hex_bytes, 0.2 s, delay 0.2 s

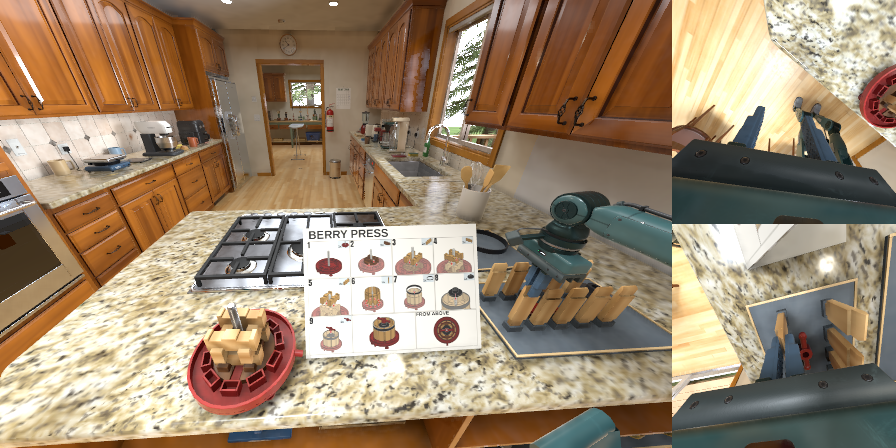R 455 384 385, -1 100 0, -5 -1 100, 6. L -512 255 106, -1 100 -2, 89 2 45, 52. Base. Camera 526, 0 48 88, 100 0 0

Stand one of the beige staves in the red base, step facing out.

937796751800800800FFB800800800800800800864800800800
